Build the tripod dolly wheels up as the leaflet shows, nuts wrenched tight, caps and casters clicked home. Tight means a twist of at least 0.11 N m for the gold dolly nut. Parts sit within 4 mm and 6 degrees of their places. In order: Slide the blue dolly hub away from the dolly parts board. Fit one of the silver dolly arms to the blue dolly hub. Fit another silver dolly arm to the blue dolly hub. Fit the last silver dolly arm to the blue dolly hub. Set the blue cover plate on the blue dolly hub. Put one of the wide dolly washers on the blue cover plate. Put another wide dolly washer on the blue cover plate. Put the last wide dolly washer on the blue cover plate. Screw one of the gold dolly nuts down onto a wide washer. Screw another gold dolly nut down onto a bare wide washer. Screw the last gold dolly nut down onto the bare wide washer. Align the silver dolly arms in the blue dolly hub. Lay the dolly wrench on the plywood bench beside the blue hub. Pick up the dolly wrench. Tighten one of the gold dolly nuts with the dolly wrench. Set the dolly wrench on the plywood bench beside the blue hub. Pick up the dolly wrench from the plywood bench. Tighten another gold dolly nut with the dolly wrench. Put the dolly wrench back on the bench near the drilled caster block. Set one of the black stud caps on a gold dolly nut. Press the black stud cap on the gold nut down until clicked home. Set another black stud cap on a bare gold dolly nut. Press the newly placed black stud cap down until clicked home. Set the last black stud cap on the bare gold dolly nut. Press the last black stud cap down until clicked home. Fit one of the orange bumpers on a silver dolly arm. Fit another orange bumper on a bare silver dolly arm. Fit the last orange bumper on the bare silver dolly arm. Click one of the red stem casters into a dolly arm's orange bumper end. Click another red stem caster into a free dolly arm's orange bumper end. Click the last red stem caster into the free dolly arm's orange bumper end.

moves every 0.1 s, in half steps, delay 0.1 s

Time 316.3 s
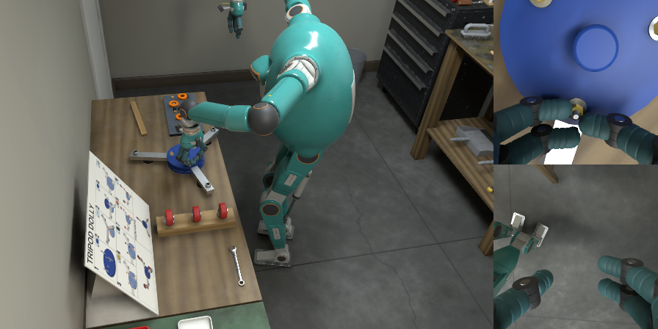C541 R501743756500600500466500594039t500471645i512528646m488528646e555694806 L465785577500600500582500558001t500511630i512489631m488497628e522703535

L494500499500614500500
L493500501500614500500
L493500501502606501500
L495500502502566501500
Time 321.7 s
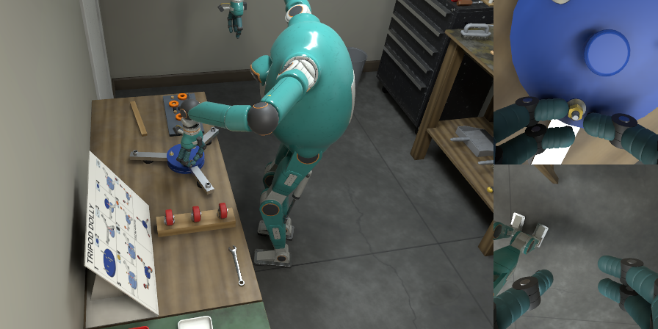C541 R501743756500600500466500594039t500471645i512528646m488528646e555694806 L465785577500600500554500584009t500515630i512486631m488491629e522703535

L502500505500394500500m500498501
L499500502500432500500
L499500502500474500500m500499501
hold
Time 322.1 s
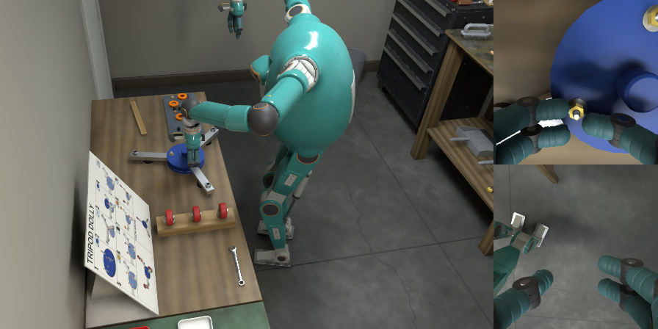C541 R501743756500600500466500594039t500471645i512528646m488528646e555694806 L466785578500600500487500599009t500514630i512487631m488488630e522703535

hold
L500500500500502500500t500495499i500505499m500504500
L501500498501504498500i500506499m500505500
L501500498501504498500t500495500m500505500
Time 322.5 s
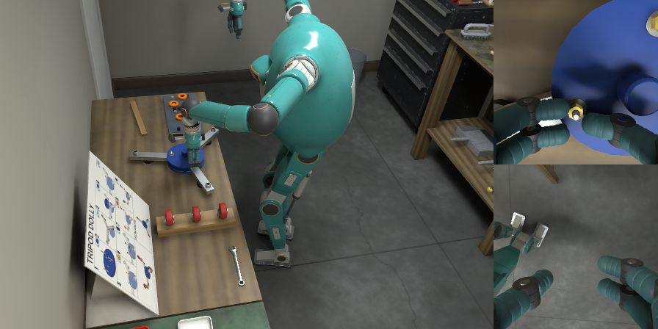C541 R501743756500600500466500594039t500471645i512528646m488528646e555694806 L466785578500600500485500599008t500513630i512487631m488488631e522703535

L501502498500512500500t500501500i500500499m500505500
L500502496500550500500t500499498i500502498m500501499
L501502494500590500500t500496496i500505497m500502498
L498502495500610500500t500492495i500507497m500503497
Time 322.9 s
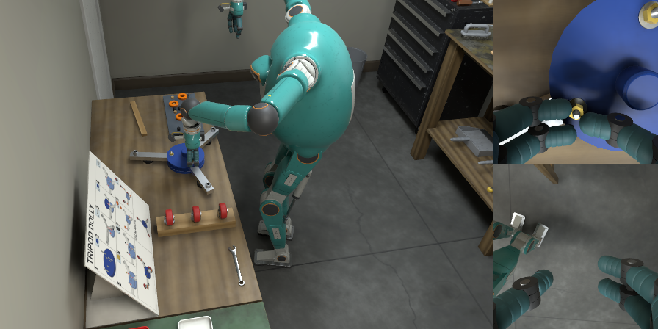C541 R501743756500600500466500594039t500471645i512528646m488528646e555694806 L466785578500600500502500600004t500512630i512489631m488494631e522703535

L498500495500614500500
L495500496502614501500m500503498
L495500496502614501500t500492495i500508496m500502499
L495500498502616501500e500496500
